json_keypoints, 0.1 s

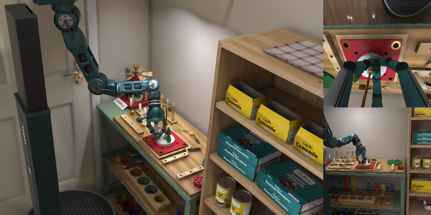R 419 -242 80, 12 -6 -99, 47 88 0, 14, tips 0 -16 152, 12 7 152, -13 8 151. Base. Camera -426 -1694 1193, 44 75 -50, 87 -49 4
{"arm": {"points": [405.1, -235.3, 198.9, 411.1, -257.4, 79.9, 426.8, -227.4, 79.9], "thumb": [0.0, -16.1, 151.9], "index": [12.3, 7.1, 152.3], "middle": [-13.3, 7.7, 151.5]}, "base": [0.0, 0.0, 0.000]}

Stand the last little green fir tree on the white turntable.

{"arm": {"points": [405.1, -235.3, 198.3, 414.2, -251.2, 79.3, 423.5, -233.5, 79.3], "thumb": [0.0, -9.4, 149.0], "index": [6.8, 1.1, 149.3], "middle": [-8.3, 1.7, 148.5]}}
